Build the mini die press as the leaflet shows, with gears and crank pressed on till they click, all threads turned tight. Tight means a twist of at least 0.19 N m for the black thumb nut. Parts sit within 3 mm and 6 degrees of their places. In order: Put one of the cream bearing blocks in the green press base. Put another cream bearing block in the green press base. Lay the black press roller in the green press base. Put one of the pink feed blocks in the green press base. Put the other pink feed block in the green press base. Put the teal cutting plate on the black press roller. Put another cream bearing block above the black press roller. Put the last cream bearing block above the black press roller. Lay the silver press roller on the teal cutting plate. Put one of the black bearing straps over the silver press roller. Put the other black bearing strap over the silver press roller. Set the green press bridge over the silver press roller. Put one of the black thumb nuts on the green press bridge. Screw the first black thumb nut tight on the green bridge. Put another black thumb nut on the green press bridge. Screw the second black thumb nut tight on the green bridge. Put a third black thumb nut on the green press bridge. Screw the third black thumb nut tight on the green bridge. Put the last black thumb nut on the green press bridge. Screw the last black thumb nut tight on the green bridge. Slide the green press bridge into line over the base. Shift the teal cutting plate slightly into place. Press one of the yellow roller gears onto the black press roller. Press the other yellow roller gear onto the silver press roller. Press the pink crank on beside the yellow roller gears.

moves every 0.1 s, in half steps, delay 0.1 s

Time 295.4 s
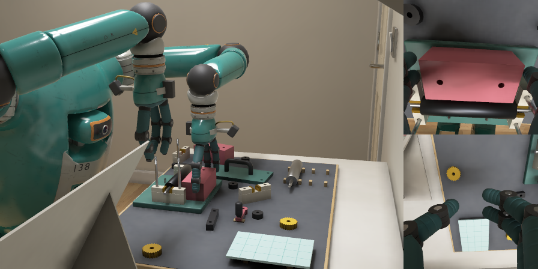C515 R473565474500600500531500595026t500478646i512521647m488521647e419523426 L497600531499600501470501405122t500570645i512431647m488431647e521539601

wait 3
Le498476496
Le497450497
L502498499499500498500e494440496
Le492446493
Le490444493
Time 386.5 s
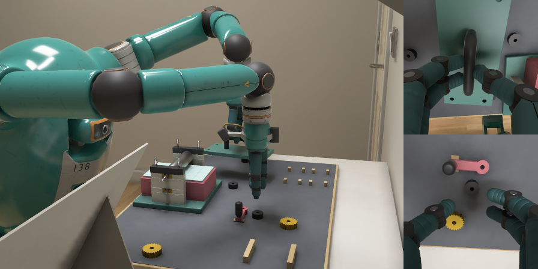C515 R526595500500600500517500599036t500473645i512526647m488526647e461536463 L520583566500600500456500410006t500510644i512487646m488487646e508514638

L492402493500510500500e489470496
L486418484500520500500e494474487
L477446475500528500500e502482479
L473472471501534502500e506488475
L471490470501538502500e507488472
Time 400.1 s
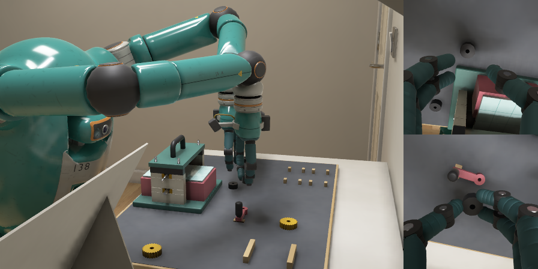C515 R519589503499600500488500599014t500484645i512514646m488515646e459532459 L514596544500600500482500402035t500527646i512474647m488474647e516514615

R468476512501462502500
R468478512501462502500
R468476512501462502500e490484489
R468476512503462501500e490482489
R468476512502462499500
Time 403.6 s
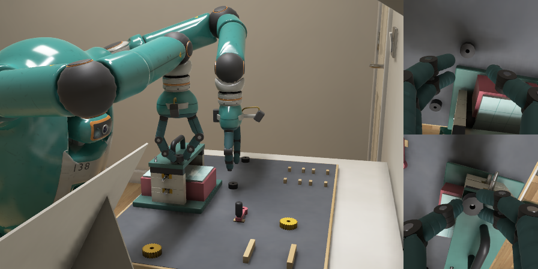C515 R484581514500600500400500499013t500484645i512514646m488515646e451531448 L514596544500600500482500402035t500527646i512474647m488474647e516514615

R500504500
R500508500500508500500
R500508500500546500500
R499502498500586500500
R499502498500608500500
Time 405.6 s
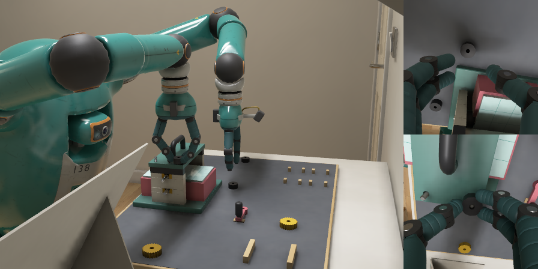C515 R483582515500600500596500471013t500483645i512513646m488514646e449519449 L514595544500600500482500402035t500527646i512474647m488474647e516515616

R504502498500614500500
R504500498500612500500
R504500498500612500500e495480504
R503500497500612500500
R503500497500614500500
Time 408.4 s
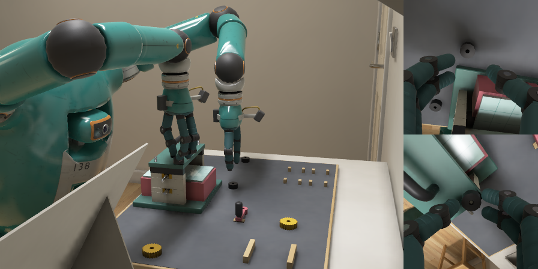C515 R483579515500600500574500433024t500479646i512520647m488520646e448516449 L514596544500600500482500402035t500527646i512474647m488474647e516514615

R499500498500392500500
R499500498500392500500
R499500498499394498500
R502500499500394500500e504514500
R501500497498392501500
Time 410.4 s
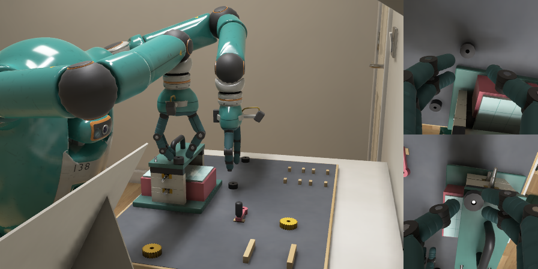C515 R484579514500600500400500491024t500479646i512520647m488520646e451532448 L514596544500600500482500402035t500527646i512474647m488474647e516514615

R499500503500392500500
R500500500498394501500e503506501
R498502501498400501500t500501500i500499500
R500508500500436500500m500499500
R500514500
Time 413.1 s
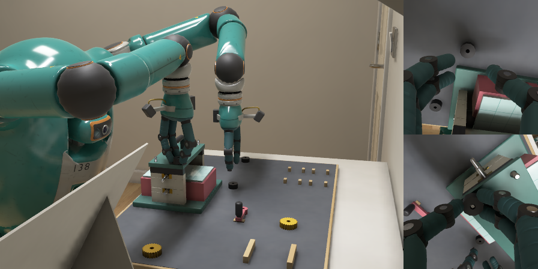C515 R483582514499600500456500590014t500484645i512515647m488517646e451530448 L514596544500600500482500402035t500527646i512474647m488474647e516515615

R502498499500614500500e495482498
R502498499500614500500
R502498499499614498500
R502498499499612498500
R502498499500612500500e496480500
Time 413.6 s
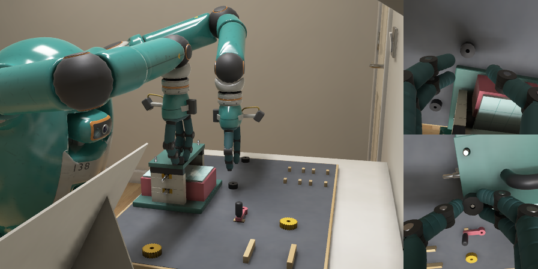C515 R483582514500600499555500584014t500484645i512515647m488516646e450526448 L514596544500600500482500402035t500527646i512474647m488474647e516514615

R502498499500612500500
R502498499500614500500
R502498499500614500500
R502498499500612500500e498480505
R502498499500612500500
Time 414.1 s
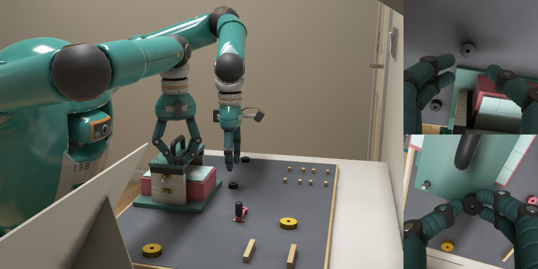C515 R483582515500600500600500495014t500484645i512514647m488516646e449522448 L514596544500600500482500402035t500527646i512474647m488474647e516514615

R502498499500614500500
R502498499500612500500
R504498498500612500500e498476505
R504498498500614500500
R502498499500614500500
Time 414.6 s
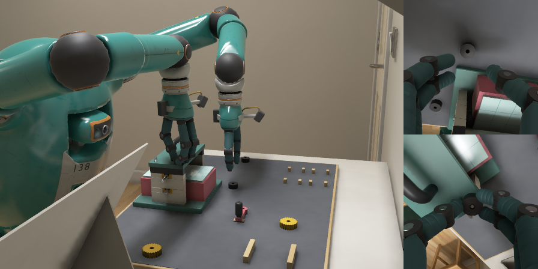C515 R483582515500600500547500412014t500484645i512514647m488516646e448517449 L514596544500600500482500402035t500527646i512474647m488474647e516515615

R502498499500604500500
R502498499500566500500
hold
R502498499500504500500
hold
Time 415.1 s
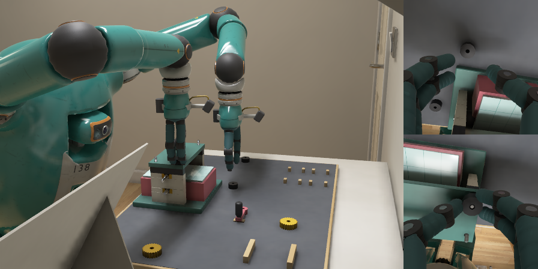C515 R483582515500600500488500401014t500484645i512514647m488516646e448515450 L514596544500600500482500402035t500527646i512474647m488474647e516515615

Rt500512496i500491497m500491497
Rt500504499i500497499m500497499
Rt500499500i500501500m500501500
R500498500t500498500i500502500m500502500
R500498500t500497500i500503500m500503500
Ri500503500m500503500
hold
Ri500504500m500501500
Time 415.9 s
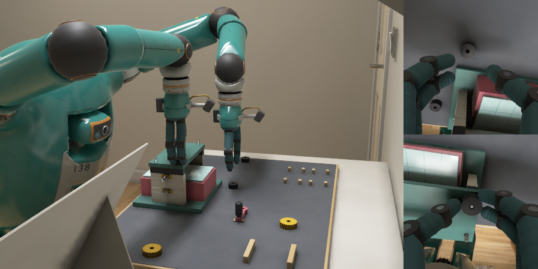C515 R484581515500600500488500401022t500480646i512517647m488520647e448515450 L514596544500600500482500402035t500527646i512474647m488474647e516515615

hold
Rt500499500
R500498500
R500492500
R500486500500492500500
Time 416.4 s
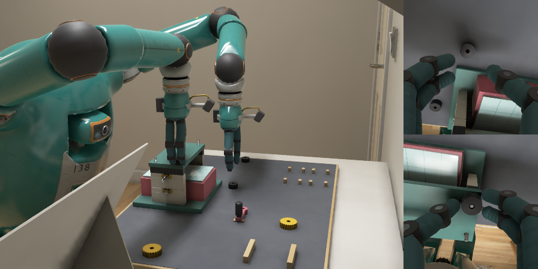C515 R484581515500600500488500401025t500479646i512521647m488521647e448515450 L514596544500600500482500402035t500527646i512474647m488474647e516515615

R500490500500454500500
R498496501500412500500e502506499
R497502499500392500500
R497500499500388500500
R497502499500388500500
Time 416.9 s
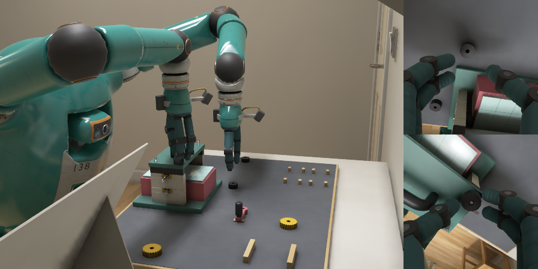C515 R483580515500600500558500419025t500478646i512521647m488521647e448518449 L514596544500600500482500402035t500527646i512474647m488474647e516514615

R499498498499388498500
R499500498500388500500e503516497
R499500498498386501500
R501500497500388500500
R502500499500388500500e502510499
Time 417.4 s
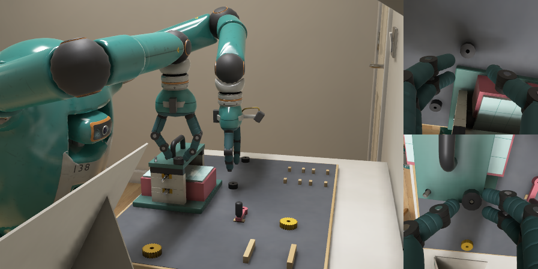C515 R483579514500600499600500499025t500478646i512521647m488521647e449522448 L514596544500600500482500402035t500527646i512474647m488474647e516515615

R501500497500388500500
R502500499500388500500
R502502499500388500500
R502500499499388498500
R502500499499388498500e502510499
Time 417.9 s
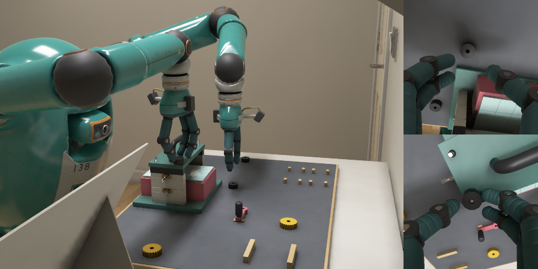C515 R483580514500600500543500590025t500478646i512521647m488521647e450527448 L514596544500600500482500402035t500527646i512474647m488474647e516514615

R500500500500386500500
R500500500498386501500
R503500501498388501500
R503500501500388500500e503510503
R503500501500388500500
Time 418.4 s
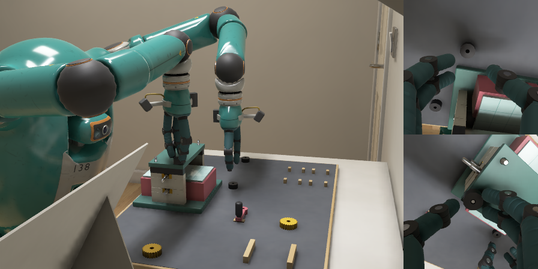C515 R484580514500600500444500583025t500478646i512521647m488521647e451530448 L514596544500600500482500402035t500527646i512474647m488474647e516514615

R501500502500386500500
R501502502500386500500
R501500502500386500500e503510503
R499500503499388498500
R499500503499388498500
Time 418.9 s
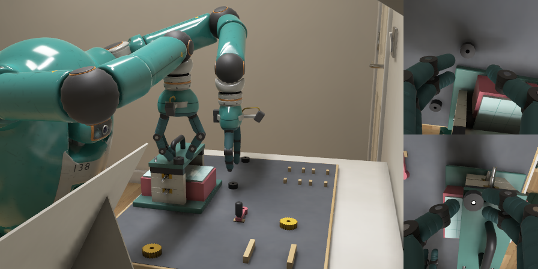C515 R484580514500600500400500494025t500478646i512521647m488521647e452534449 L514596544500600500482500402035t500527646i512474647m488474647e516514615

R498500501500388500500e500506500
R500500500500388500500
R498502501500396500500t500502500i500499500
R498510501500434500500t500501500i500498500m500498500
R500514500500474500500
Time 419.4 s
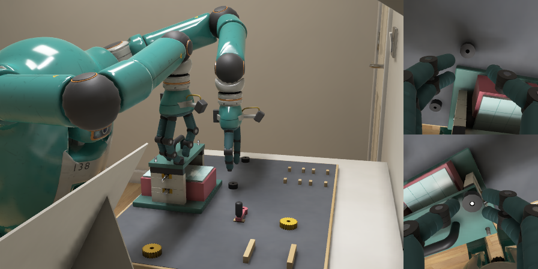C515 R484580515500600500443500418023t500480646i512520647m488520647e452537449 L514596544500600500482500402035t500527646i512474647m488474647e516514615

R500512500
hold
hold
Rt500505500i500495500m500496500
Rt500506500i500494500m500495500
Rt500506500i500494500m500495500
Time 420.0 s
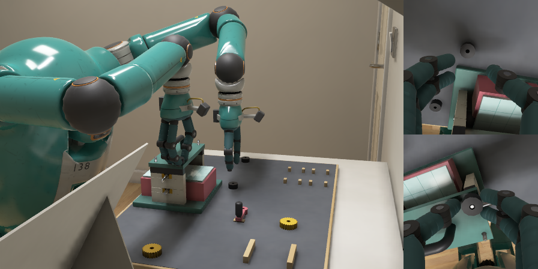C515 R484582515500600500445500417019t500481646i512517647m488517647e452538449 L514596544500600500482500402035t500527646i512474647m488474647e516514615

Rt500504498i500497499m500498499
Rt500510495i500493496m500493497
Rt500516493i500488495m500489496
R500500500500508500500t500517492i500487494m500488495
R500498500500546500500t500517493i500488496
R502498499500586500500m500488495
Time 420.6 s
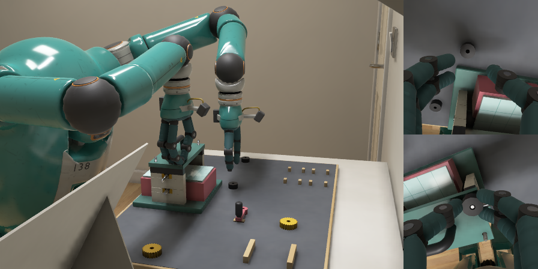C515 R484582515500600500439500420014t500484645i512514646m488516646e452537449 L514596544500600500482500402035t500527646i512474647m488474647e516514615

R502498499500608500500e500488500
R501498497500614500500
R501498497500612500500
R501498497500612500500e497486497
R499498498500612500500
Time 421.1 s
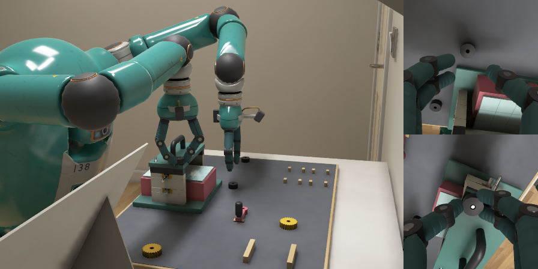C515 R484582514500600499400500507014t500484645i512515647m488516646e452535448 L514596544500600500482500402035t500527646i512474647m488474647e516514615

R499498498500612500500
R500498500500612500500
R500498500500612500500e497486499
R500498500500612500500
R500498500499614498500
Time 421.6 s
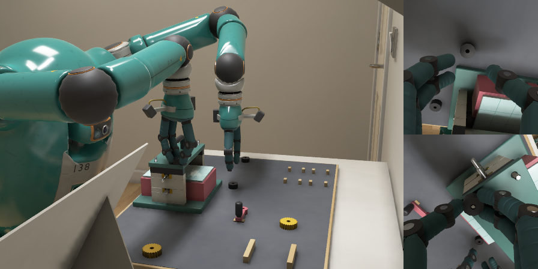C515 R483582514499600499455500589014t500484645i512515647m488516646e451532448 L514595544500600500482500402035t500527646i512474647m488474647e516514615

R500498500499614498500e497486499
R502498499502612499500
R502498499502612499500
R502498499500612500500e496480500
R503498501500612500500
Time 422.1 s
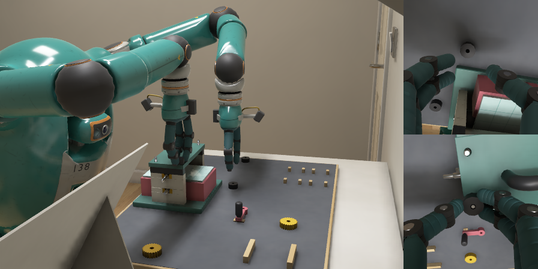C515 R483582514500600500554500584014t500484645i512515647m488516646e450529447 L514596544500600500482500402035t500527646i512474647m488474647e516514615

R503498501500614500500
R502498499500614500500
R502498499500612500500
R502498499500612500500e496478502
R504498498500614500500
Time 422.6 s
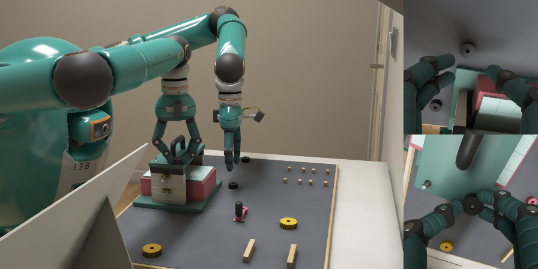C515 R483582515500600500600500497014t500484645i512515647m488516646e450525448 L514596544500600500482500402035t500527646i512474647m488474647e516514615

R504498498500612500500
R504498498500614500500
R504498498498614501500
R504498498498612501500e498478505
R504498498500612500500
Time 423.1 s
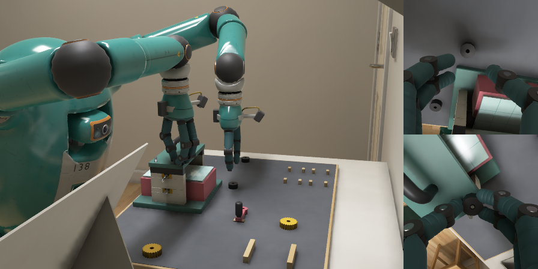C515 R483582515500600500548500412014t500484645i512514647m488516646e449521449 L514596544500600500482500402035t500527646i512474647m488474647e516514615

R503498497500606500500
R501498497500568500500
hold
hold
hold
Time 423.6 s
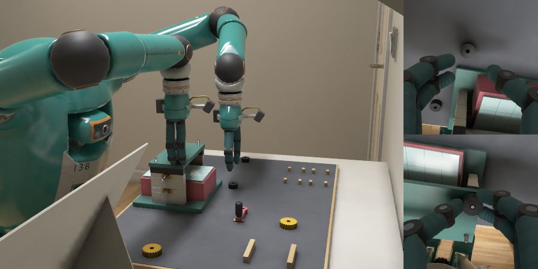C515 R483582515500600500489500401015t500483646i512514647m488516646e449519449 L514596544500600500482500402035t500527646i512474647m488474647e516514615

Rt500508497i500494498m500494498
Rt500501500i500499500m500499500
Rt500499500i500502500m500502500
Rt500498500i500503500m500503500
R500498500t500497499i500504499m500504499
Ri500503500m500503500
Rm500501500
Ri500502500
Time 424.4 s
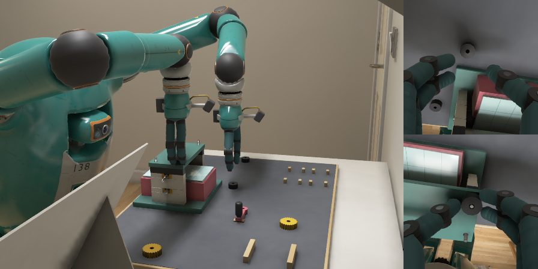C515 R484582515500600500489500401023t500479645i512519647m488520646e449519449 L514596544500600500482500402035t500527646i512474647m488474647e516514615

R500496500
R500490500m500501500
R500488500500478500500
R498492501500436500500
R498498501500406500500e501508497
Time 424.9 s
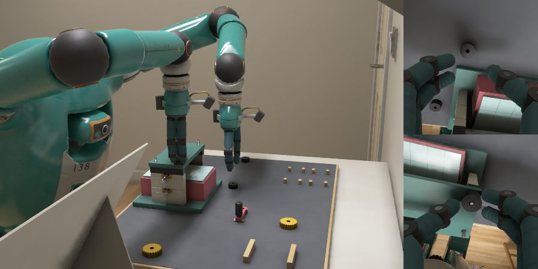C515 R483580515500600500502500400024t500479645i512520647m488520646e449518449 L514596544500600500482500402035t500527646i512474647m488474647e516514615

R497500499499394498500
R499500498499392498500
R499500498500394500500
R499500498498394501500
R499500498498394501500e501510497
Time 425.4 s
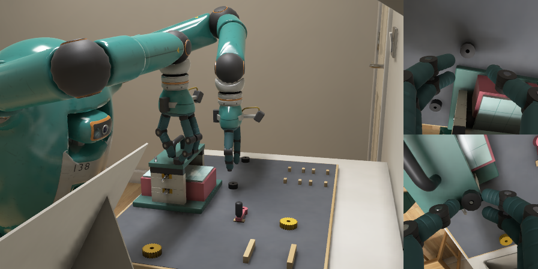C515 R483580515500600500583500445025t500479645i512520647m488521646e449522448 L514596544500600500482500402035t500527646i512474647m488474647e516514615

R500502500500394500500
R500500500500394500500
R499502498500392500500
R501500497500392500500
R501500497500394500500
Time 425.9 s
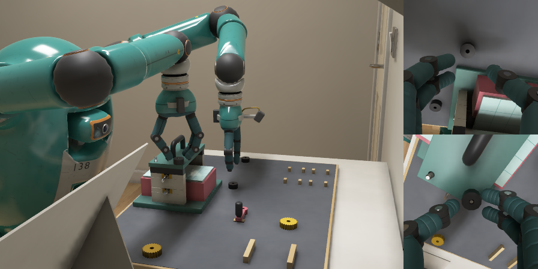C515 R483580514500600500592500539025t500479645i512520647m488521646e450526448 L514596544500600500482500402035t500527646i512474647m488474647e515514615

R502500499500394500500e502508499
R502500499500394500500
R502500499500394500500
R502498499499392498500
R502500499499394498500
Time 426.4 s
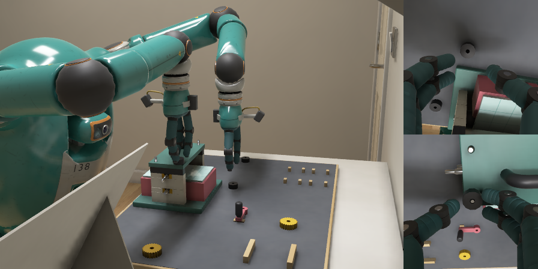C515 R483580514500600500519500598025t500479645i512520647m488521646e450530448 L514596544500600500482500402035t500527646i512474647m488474647e516514615

R501500502500394500500e503506503
R501500502498394501500
R501500502498394501500
R503500501500394500500
R501500502500392500500
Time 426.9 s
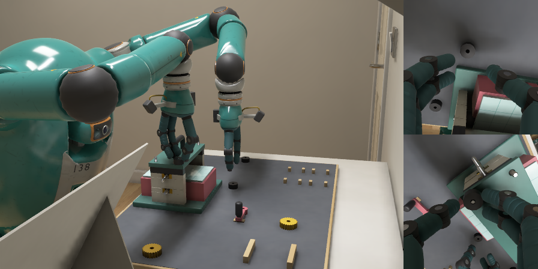C515 R484580514500600500422500563025t500479645i512520647m488521646e452534448 L514596544500600500482500402035t500527646i512474647m488474647e516514615

R500500500500394500500e501506502
R501500502500394500500
R501500502499394498500
R499502503500394500500
R499500503500394500500
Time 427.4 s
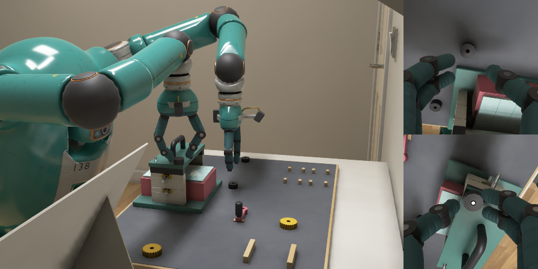C515 R484580514500600499402500480025t500479645i512520647m488521646e452536449 L514596544500600500482500402035t500527646i512474647m488474647e516514615

R499500503500392500500e503506501
R498500501500394500500
R497504499500418500500t500502500i500498500m500499500
R500512500500458500500t500510497i500492498m500493498
R500516500t500504499i500497499m500497499
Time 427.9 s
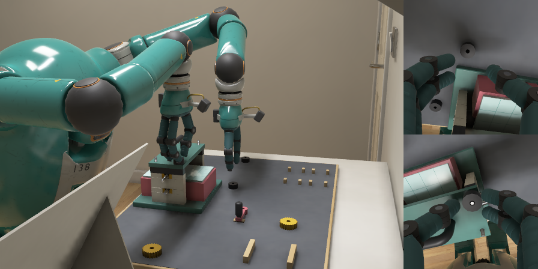C515 R484580515500600499451499413023t500480645i512519646m488520646e453538449 L514596544500600500482500402035t500527646i512474647m488474647e516514615

Rt500498501i500501501m500500501
Ri500503501
Rt500504499i500497499m500497500
Rt500523490i500482493m500483494
Rt500535479i500471487m500472487
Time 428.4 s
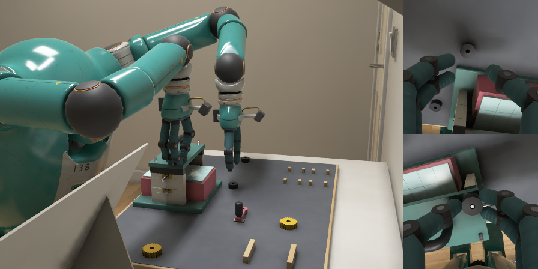C515 R484582515500600499453499412015t500484645i512515645m488517646e453540449 L514596544500600500482500402035t500527646i512474647m488474647e516514615

Rt500537475i500471485m500470484
R500500500500506500500t500537475i500471485m500470484
R501498497500542500500
R501498497500580500500t500536476
R501498497500600500500e496486495
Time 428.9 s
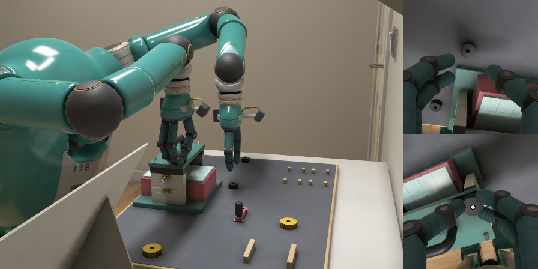C515 R484582515499600499436499424012t500486644i512513645m488515645e453539449 L514596544500600500482500402035t500527646i512474647m488474647e516514615

R501498497502604499500
R501498497501604497500
R499498498500604500500
R499498498500602500500
R499498498500602500500
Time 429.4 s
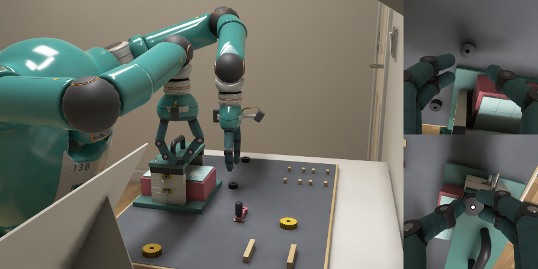C515 R484582514500600500400500509012t500486644i512513645m488515645e452537449 L514596544500600500482500402035t500527646i512474647m488474647e516514615

R499498498500604500500e497486497
R500498500500606500500
R500498500500604500500
R500498500500604500500
R500498500499602498500
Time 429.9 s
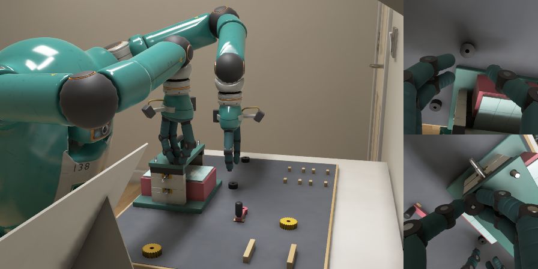C515 R483582514499600500458500591012t500486644i512514645m488515645e451535448 L514596544500600500482500402035t500527646i512474647m488474647e516514615

R500498500499604498500e497484497
R500498500500604500500
R500498500500604500500
R503498501500604500500
R503498501499604498500
